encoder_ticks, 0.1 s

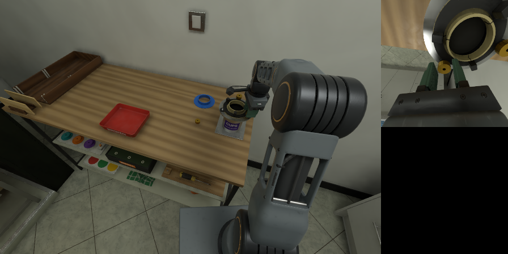R joints 13 22 97 0 60 78, 517 -105 159, 2 -1 -100, 100 -2 2, 34. Torso joints 477. Base. Head -2 50. Camera 17 164 661, 64 -2 -77, -4 -100 0
2195,2301,3147,2046,2727,2939,34,477,0,0,2048,2025,2617

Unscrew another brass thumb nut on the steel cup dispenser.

2194,2303,3145,2043,2731,3283,34,477,0,0,2048,2027,2617
